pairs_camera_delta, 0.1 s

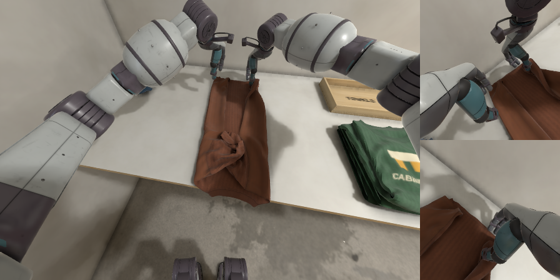R 217 -326 776, -1 73 69, 7 -68 73, 52, tips 22 21 153, 30 94 154, 6 94 155. L 31 -323 675, 1 55 83, -32 79 -52, 52, tips 21 -22 153, 30 -94 154, 6 -94 154. Base. Head 0 55. Camera 492, 0 -57 -82

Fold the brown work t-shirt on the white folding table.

R: position x=+0 y=-6 z=-5 grip=+1 thumb thumb_x=+0 thumb_y=+0 thumb_z=+0 index index_x=+0 index_y=+0 index_z=+0 middle middle_x=+0 middle_y=+0 middle_z=+0 | L: position x=+0 y=+0 z=+0 grip=-1 thumb thumb_x=+0 thumb_y=+0 thumb_z=+0 index index_x=+0 index_y=+0 index_z=+0 | base forward=+0 left=+0 turn_left=+0.0
